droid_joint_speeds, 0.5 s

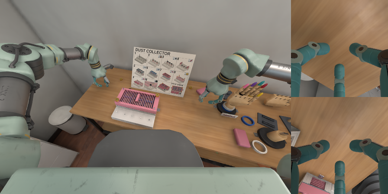R joints 103 66 -106 117 -119 98 33, 431 -343 149, 5 1 -100, -98 21 -5, 37, tips 0 -26 147, 23 13 147, -23 14 147. L joints 99 31 -125 62 -91 80 -118, 618 303 84, 0 0 -100, -49 -87 0, 36, tips 0 26 147, 23 -13 147, -23 -13 146. Torso joints 343. Base. Head 0 52. Camera 102 -1 590, 61 0 -79, 0 -100 0

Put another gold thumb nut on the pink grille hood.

[-0.11, -0.24, -0.08, -0.65, 0.17, -0.28, -1.41, 0.74, 0.000, 0.000, 0.000, 0.000, 0.000, 0.000, 0.000, 0.000, 0.000, -0.01, 0.00, 0.01, -0.02, 0.00, -0.01, -0.01, 0.74, 0.000, 0.000, 0.000, 0.000, 0.000, 0.000, 0.000, 0.000, 0.000, 0.000, 0.000, 0.000, 0.000, 0.00, 0.00]
